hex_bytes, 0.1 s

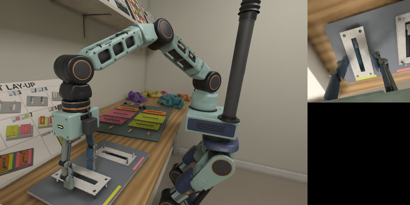R -185 304 368, 0 100 -1, 38 1 93, 63. Base. Camera 359, 2 24 97, 100 -6 0

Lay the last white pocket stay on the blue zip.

80080081A800800800921800800800
